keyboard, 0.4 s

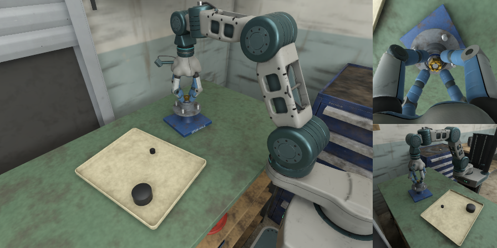R -7 393 713, 0 100 0, 66 0 75, 35, tips 0 -27 157, 27 0 157, 0 27 158, -27 0 158. Base. Camera 525, -1 60 80, 100 2 0

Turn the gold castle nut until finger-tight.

> q47
